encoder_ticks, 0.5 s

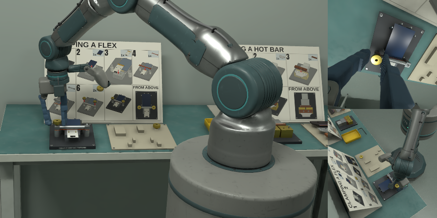R joints -35 61 69 -5 53 -140, 593 378 64, -1 -8 -100, -3 -100 8, 31. Torso joints 286. Camera -1053 498 727, 90 -25 -34, -24 -97 7
1647,2742,2831,1995,2653,457,31,286

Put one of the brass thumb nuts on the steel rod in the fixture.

1643,2737,2842,1975,2622,186,31,286
